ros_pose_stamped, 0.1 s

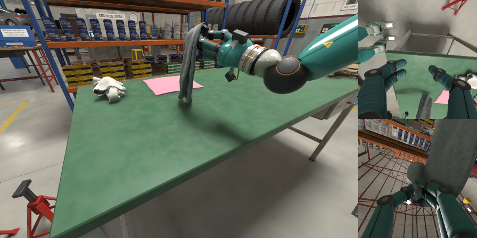R 534 -341 1048, 96 11 27, -1 93 -37, 0, tips 0 -10 145, 12 4 147, -12 4 146. L 499 129 1000, 0 -25 -97, 100 0 0, 45, tips 0 32 145, 12 -30 146, -12 -31 146. Base. Head -32 31. Camera 185 -47 1053, 73 -45 -52, -52 -85 0
right_pose: {position: {x: 0.5345, y: -0.3409, z: 1.0478}, orientation: {x: -0.154, y: 0.584, z: -0.110, w: 0.789}}
right_gripper: {position: 0.0000}
right_thumb: {thumb_x: 0.0000, thumb_y: -0.0103, thumb_z: 0.1449}
right_index: {index_x: 0.0115, index_y: 0.0040, index_z: 0.1466}
right_middle: {middle_x: -0.0115, middle_y: 0.0044, middle_z: 0.1463}
left_pose: {position: {x: 0.4994, y: 0.1295, z: 0.9996}, orientation: {x: 0.702, y: 0.701, z: -0.088, w: 0.087}}
left_gripper: {position: 0.0453}
left_thumb: {thumb_x: 0.0000, thumb_y: 0.0318, thumb_z: 0.1454}
left_index: {index_x: 0.0115, index_y: -0.0304, index_z: 0.1463}
left_middle: {middle_x: -0.0115, middle_y: -0.0309, middle_z: 0.1463}
base: {forward: 0.0000, left: 0.0000, turn_left: 0.000}
head: {pan: -0.550, tilt: 0.548}

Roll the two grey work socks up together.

right_pose: {position: {x: 0.5347, y: -0.3442, z: 1.0520}, orientation: {x: -0.214, y: 0.573, z: -0.155, w: 0.776}}
right_thumb: {thumb_x: 0.0000, thumb_y: 0.0130, thumb_z: 0.1319}
right_index: {index_x: 0.0115, index_y: -0.0131, index_z: 0.1369}
right_middle: {middle_x: -0.0115, middle_y: -0.0137, middle_z: 0.1371}
left_pose: {position: {x: 0.4992, y: 0.1297, z: 0.9996}, orientation: {x: 0.702, y: 0.701, z: -0.088, w: 0.087}}
left_gripper: {position: 0.0454}
left_thumb: {thumb_x: 0.0000, thumb_y: 0.0323, thumb_z: 0.1454}
left_index: {index_x: 0.0115, index_y: -0.0304, index_z: 0.1462}
left_middle: {middle_x: -0.0115, middle_y: -0.0309, middle_z: 0.1464}
base: {forward: 0.0001, left: -0.0002, turn_left: 0.000}
